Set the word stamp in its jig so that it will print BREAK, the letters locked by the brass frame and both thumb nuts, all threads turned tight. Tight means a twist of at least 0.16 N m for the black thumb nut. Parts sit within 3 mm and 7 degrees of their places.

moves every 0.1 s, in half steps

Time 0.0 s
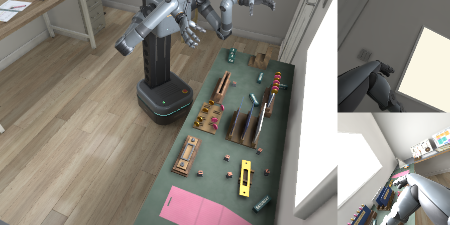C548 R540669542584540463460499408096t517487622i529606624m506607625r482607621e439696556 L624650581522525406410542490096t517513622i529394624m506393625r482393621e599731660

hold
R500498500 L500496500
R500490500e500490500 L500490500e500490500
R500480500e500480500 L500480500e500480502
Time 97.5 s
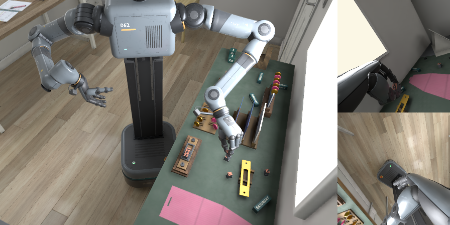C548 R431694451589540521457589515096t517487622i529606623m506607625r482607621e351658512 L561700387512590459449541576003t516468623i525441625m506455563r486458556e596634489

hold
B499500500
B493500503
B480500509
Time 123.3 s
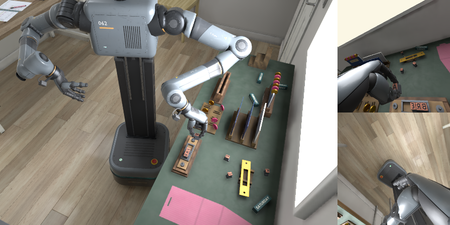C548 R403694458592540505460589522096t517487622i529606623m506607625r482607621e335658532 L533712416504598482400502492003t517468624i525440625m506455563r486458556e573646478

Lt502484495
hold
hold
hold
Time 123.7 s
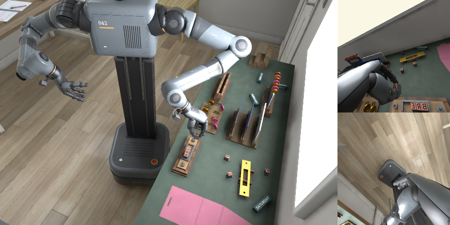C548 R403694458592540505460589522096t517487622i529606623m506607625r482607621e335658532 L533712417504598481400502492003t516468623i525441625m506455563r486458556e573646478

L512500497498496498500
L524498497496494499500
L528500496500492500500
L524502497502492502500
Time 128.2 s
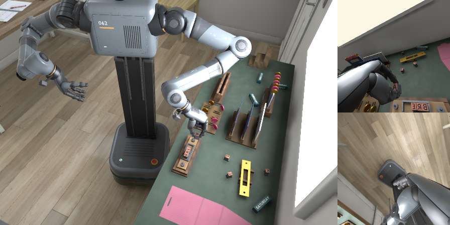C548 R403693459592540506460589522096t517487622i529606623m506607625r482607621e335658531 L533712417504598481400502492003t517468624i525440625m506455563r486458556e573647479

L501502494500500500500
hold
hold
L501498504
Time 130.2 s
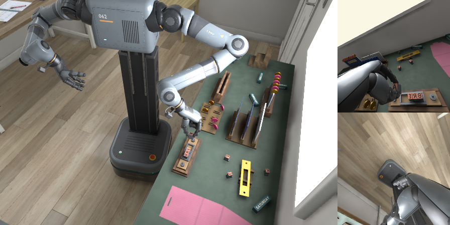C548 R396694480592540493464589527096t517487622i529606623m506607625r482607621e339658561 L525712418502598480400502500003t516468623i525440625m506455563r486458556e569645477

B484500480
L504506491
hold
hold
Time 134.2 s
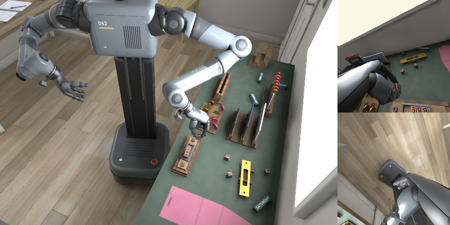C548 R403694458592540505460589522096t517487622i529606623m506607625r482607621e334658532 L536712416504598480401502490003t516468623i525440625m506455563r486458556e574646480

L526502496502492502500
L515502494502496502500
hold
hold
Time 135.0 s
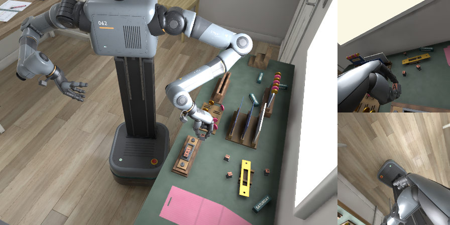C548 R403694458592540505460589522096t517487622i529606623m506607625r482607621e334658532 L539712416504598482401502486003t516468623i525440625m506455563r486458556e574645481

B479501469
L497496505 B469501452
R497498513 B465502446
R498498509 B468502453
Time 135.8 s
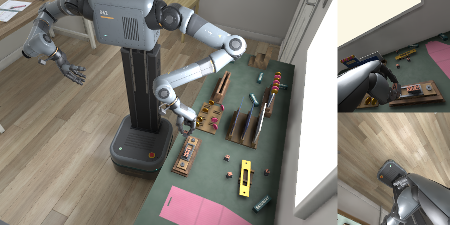C548 R396694485591540489465589528096t517487622i529606623m506607625r482607621e341658570 L522712419501598481400502504003t516468623i525440625m506455563r486458556e568645477

hold
hold
hold
hold
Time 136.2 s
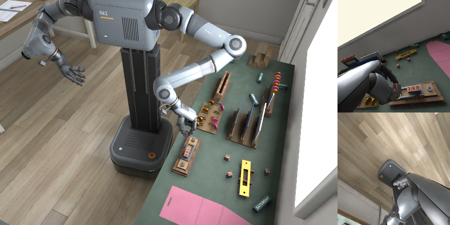C548 R396693485591540489464589528096t517487622i529606623m506607625r482607621e341658569 L522712420501598481400502503003t516468623i525440625m506455563r486458556e568645477

hold
L490500502498504498500
L478496509496506499500
L474498510500506500500
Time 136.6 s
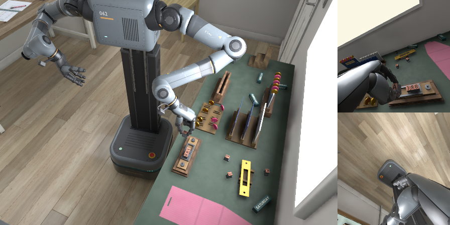C548 R396694485591540489464589528096t517487622i529606623m506607625r482607621e341658569 L520712420501598480400503506003t516468623i525440625m506455563r486458556e567646477

L477502507504508499500
L486504503
hold
L500500500500500502500
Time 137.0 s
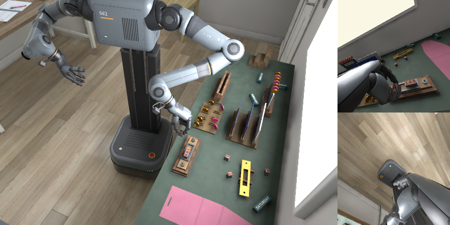C548 R395694485591540489464589528096t517487622i529606623m506607625r482607621e341658569 L517712421501598482401503510003t516468623i525440625m506455563r486458556e566648476

hold
hold
B501500502
B508500512
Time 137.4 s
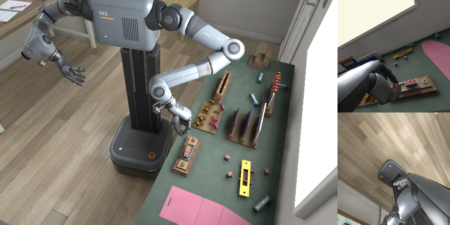C548 R396694485591540489464589528096t517487622i529606623m506607625r482607621e341658569 L517712421500598482400502510003t516468623i525440625m506455563r486458556e566648476

B520501529
L501502496 B530501545
B535501549
R502502491 L503504493 B532501543
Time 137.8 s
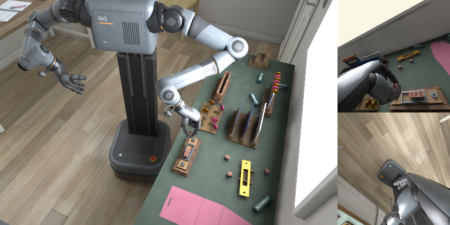C548 R400694466592540500461589524096t517487622i529606623m506607625r482607621e336658544 L528712418503598482400502497003t516468623i525440625m506455563r486458556e571648478

B522501531
L500496508 B509500512
R497496515 L496494511
hold
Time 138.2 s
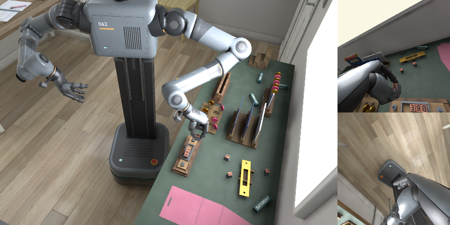C548 R403694458592540506460589522096t517487622i529606623m506607625r482607621e334658531 L534712416503598482400502492003t516468623i525440625m506455563r486458556e573648479

hold
hold
hold
L502500500
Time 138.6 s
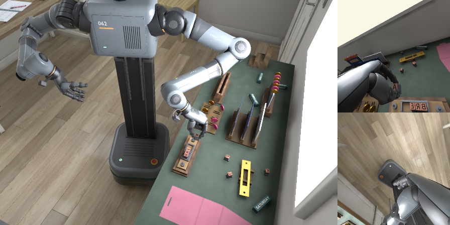C548 R403694458592540505460589522096t517487622i529606623m506607625r482607621e334658532 L533713416503598482400502492003t516468623i525440625m506455563r486458556e573648479

hold
hold
hold
L512500497498496498500
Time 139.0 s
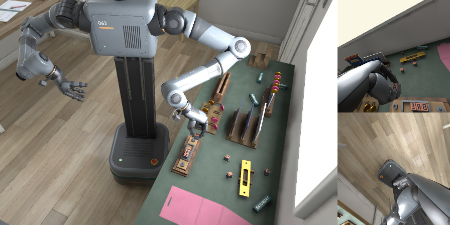C548 R403694458592540506460589522096t517487622i529606623m506607625r482607621e334658532 L534712416504598482400502492003t516468623i525440625m506455563r486458556e573648479

L522498497496494499500
L526498498498494500500
L526500496502492502500
L516500496
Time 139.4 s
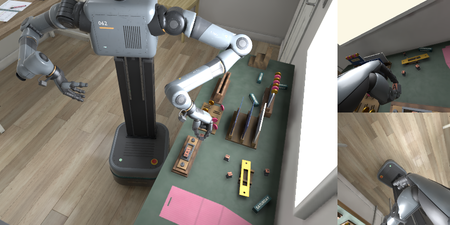C548 R403694458592540506460589522096t517487622i529606623m506607625r482607621e334658531 L539712416505598481401502487003t516468623i525440625m506455563r486458556e574646481

hold
hold
Lt505484495
B499500498
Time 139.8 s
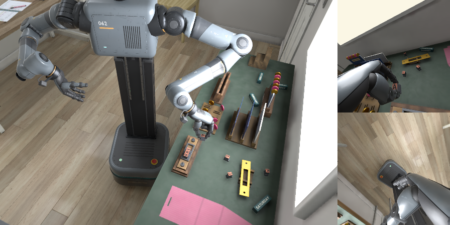C548 R403694458592540506460589522096t517487622i529606623m506607625r482607621e334658531 L540712415505598482401502486003t517468623i525440625m506455563r486458556e574645481

B492500488
B480501471
L497498505 B469501455
L496494509 B465502450
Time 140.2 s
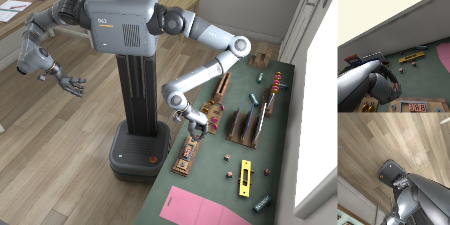C548 R399694469592540499462589525096t517487622i529606623m506607625r482607621e336658548 L532713416503598482400502494003t518468624i525440625m506455563r486458556e571646479

R498498511 B468501455
B478501469
B491500489
R503502485 L504508489
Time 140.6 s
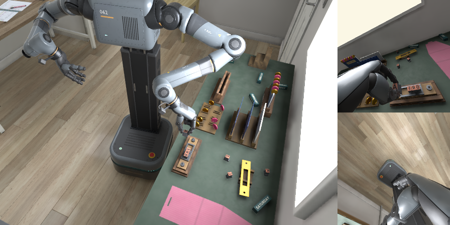C548 R395693487591540489465589528096t517487622i529606623m506607625r482607621e341658571 L521712420501598481400502504003t518468624i525440625m506455563r486458556e567646477

hold
hold
hold
hold
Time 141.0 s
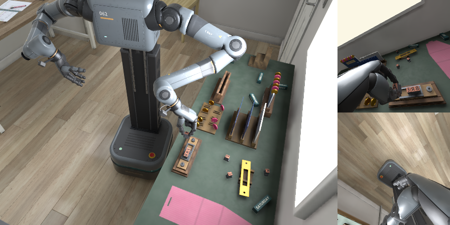C548 R396694485591540490464589528096t517487622i529606623m506607625r482607621e340658569 L522712419501598481400502503003t518468624i525440625m506455563r486458556e568646478

Lt503484495
hold
hold
hold
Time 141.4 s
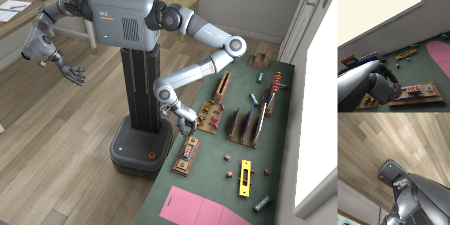C548 R396694484591540490464589528096t517487622i529606623m506607625r482607621e341658569 L522713419501598481400502503003t517468624i525440625m506455563r486458556e568646478

L492498508487502495500
L480498511475504489500
L472500513477506491500
L472502513485508495500e491530504
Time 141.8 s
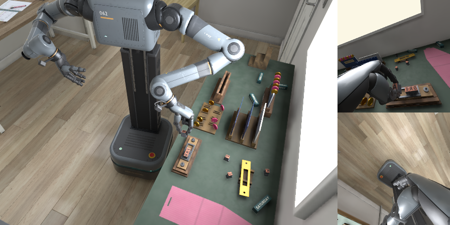C548 R396694485591540490464589528096t517487622i529606623m506607625r482607621e341658569 L519712420506595468400508506003t517468624i525440625m506455563r486458556e566650478

L483502508491504498500e493522506
hold
hold
hold
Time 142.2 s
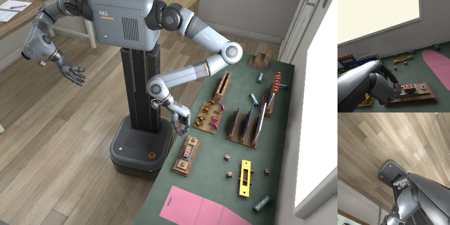C548 R396694485591540490464589528096t517487622i529606623m506607625r482607621e341658569 L516712421506593465401509508003t517468624i525440625m506455563r486458556e566652478

B501500502
B508500512
B520501529
L501502496 B531501546
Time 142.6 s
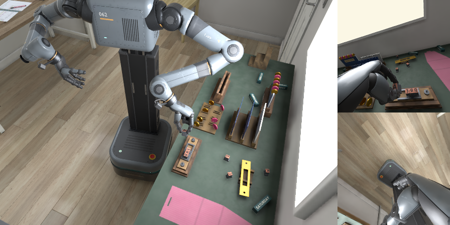C548 R397693477592540494463589526096t517487622i529606623m506607625r482607621e339658561 L522711421508593465400509502003t517468624i525440625m506455563r486458556e567652479

R501502487 B535502551
B532501545
L502500502 B522501531
Lt502484495 B509500511
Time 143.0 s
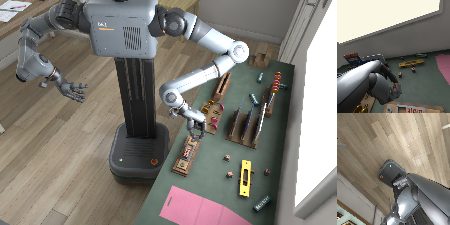C548 R404694456592540507460589522096t517487622i529606623m506607625r482607621e334658531 L534713416512594467401509490003t517468624i525440625m506455563r486458556e572652482

L496494511
R496498511 L495494507
hold
hold
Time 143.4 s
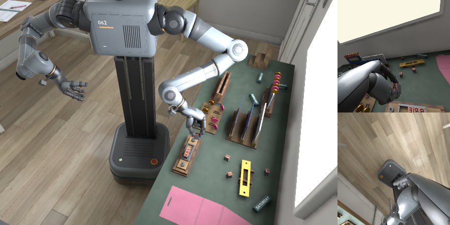C548 R403694459592540505460589522096t517487622i529606623m506607625r482607621e334658532 L533712417512593466401509490003t516468623i525440625m506455563r486458556e572652481

hold
hold
hold
hold
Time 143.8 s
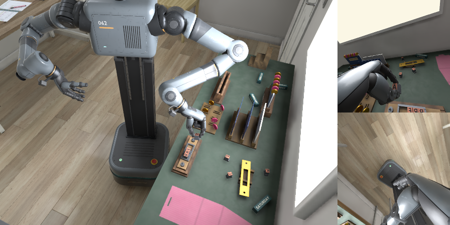C548 R403694459592540505460589522096t517487622i529606623m506607625r482607621e334658532 L533712417512593466401509490003t516468623i525440625m506455563r486458556e572652481

L500500500
L503500497
L514498497500496500500
L522498497500494500500
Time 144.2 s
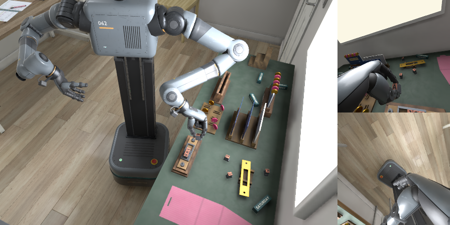C548 R403694458592540506460589522096t517487622i529606623m506607625r482607621e334658532 L535712416512593466401509488003t516468623i525441625m506455563r486458556e572652482

L526500498500494500500
L524502497500494500500
L514502497500496500500
L504502499
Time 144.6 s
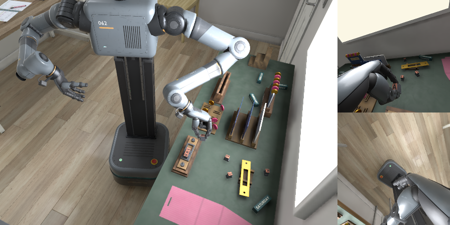C548 R403694458592540506460589522096t517487622i529606623m506607625r482607621e334658532 L539712415513593467402509485003t516468623i525440625m506455563r486458556e573650483

hold
hold
Lt505484495
hold
B496500493
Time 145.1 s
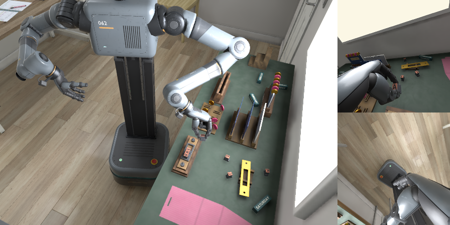C548 R403694458592540506460589522096t517487622i529606623m506607625r482607621e334658532 L539712416514593467402509485003t517468623i525440625m506455563r486458556e573650483

B485500478
L498498502 B473501460
B466502449
B466502450
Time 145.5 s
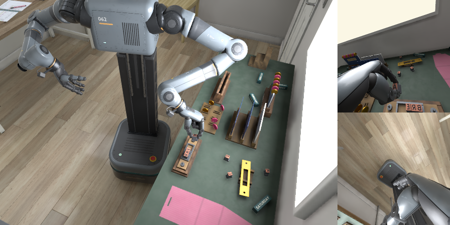C548 R398694473592540496462589526096t517487622i529606623m506607625r482607621e337658554 L529712417510593466401509495003t517468624i525440625m506455563r486458556e569650481

B473501462
B486500482
hold
L502506489
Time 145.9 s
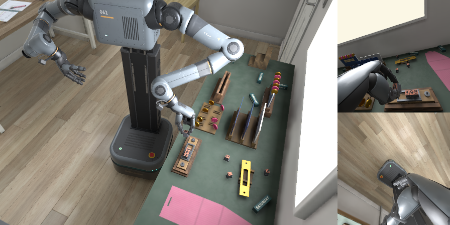C548 R395693486591540489465589528096t517487622i529606623m506607625r482607621e341658570 L522712420507593465400509503003t517468624i525440625m506455563r486458556e567650479

hold
hold
hold
hold
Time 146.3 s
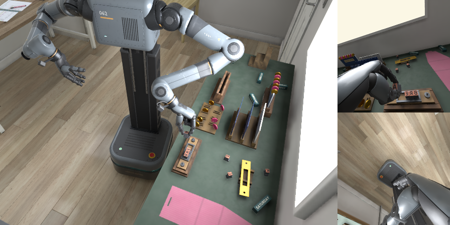C548 R395694485591540490464589528096t517487622i529606623m506607625r482607621e340658569 L522712419508593465400509502003t517468624i525440625m506455563r486458556e567650480

hold
hold
hold
L489496507500504500500
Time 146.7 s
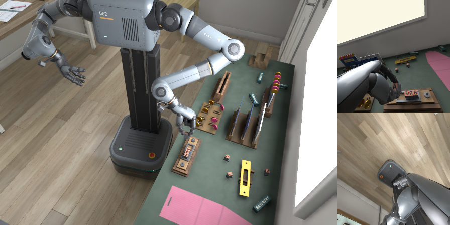C548 R395694484591540490464589528096t517487622i529606623m506607625r482607621e340658569 L522712419508593465400509502003t517468624i525440625m506455563r486458556e567650480

L479494509502506500500
L476498510502506500500
L475502508500506500500e492522502
L485502506498506500500e493518506
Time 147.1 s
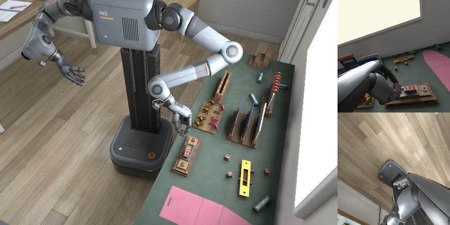C548 R395694485591540490464589528096t517487622i529606623m506607625r482607621e340658569 L517712421506594465401509507003t517468624i525440625m506455563r486458556e566653479

Le498504502
L502500502500500500500
L502500500
B501500502
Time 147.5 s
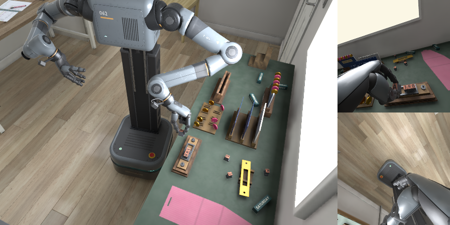C548 R395694485591540490464589528096t517487622i529606623m506607625r482607621e340658569 L517712421506594465401509508003t517468624i525440625m506455563r486458556e566654480

B508500512
B519500529
B530501546
B534502554
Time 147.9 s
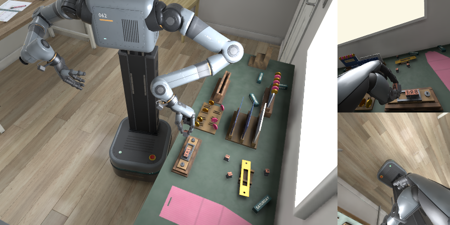C548 R398693474592540496463589525096t517487622i529606623m506607625r482607621e337658553 L523712420508593465400509501003t517468624i525440625m506455563r486458556e568654480

L503504493 B532502549
B523501533
B510500513
L496494509
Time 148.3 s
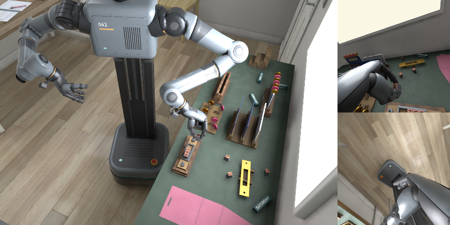C548 R404694456591540507460589522096t517487622i529606623m506607625r482607621e334658530 L535713416512594467401509490003t517468624i525440625m506455563r486458556e572653484

hold
hold
Lt503484495
hold
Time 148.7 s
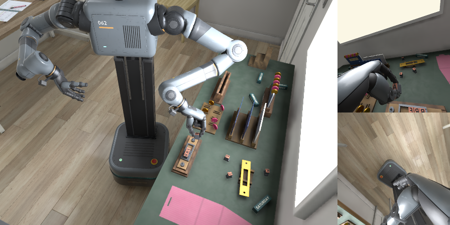C548 R403694458592540506460589522096t517487622i529606623m506607625r482607621e334658532 L533712417512594467401509491003t517468624i525440625m506455563r486458556e571654483

hold
hold
L510496500500496500500
L522496497500494500500e503500512
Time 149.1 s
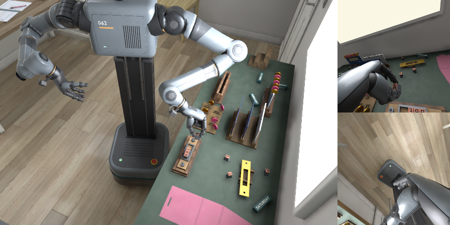C548 R403694458592540506460589522096t517487622i529606623m506607625r482607621e334658531 L534712417512594467401509489003t516468623i525440625m506455563r486458556e572653483

L526500496500494500500e502504518
L526504496498492498500e502506516
L516502498e500504508
hold
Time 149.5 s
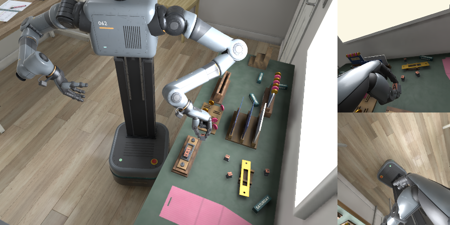C548 R403694458592540506460589522096t517487622i529606623m506607625r482607621e334658531 L539712416514593466402509485003t516468623i525440625m506455563r486458556e572654486

hold
hold
hold
hold
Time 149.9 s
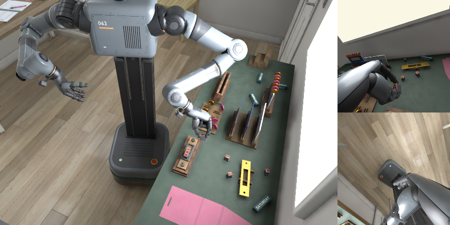C548 R403694458592540506460589522096t517487622i529606623m506607625r482607621e334658531 L539712416514593466402510485003t516468623i525440625m506455563r486458556e572654486

B496500494
B487500480
L498498502 B475501461
R498498509 L497496507 B466502448
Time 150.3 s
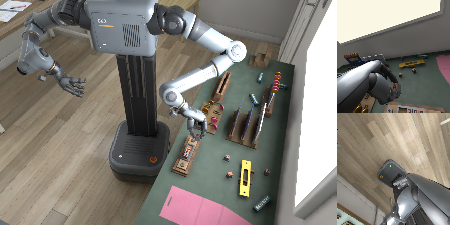C548 R399694468592540499462589525096t517487622i529606623m506607625r482607621e335658543 L532712416512593466401510492003t516468623i525440625m506455563r486458556e570654485

B465502447
B472501459
B485501479
hold
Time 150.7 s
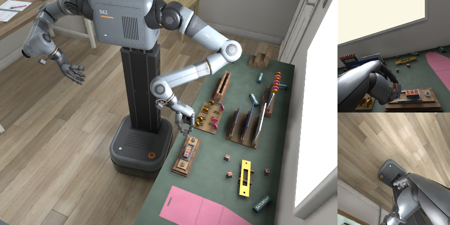C548 R395693487591540489465589528096t517487622i529606623m506607625r482607621e341658570 L521711420508593464401510503003t516468623i525440625m506455563r486458556e566655482

L502506489
L501502496
hold
hold
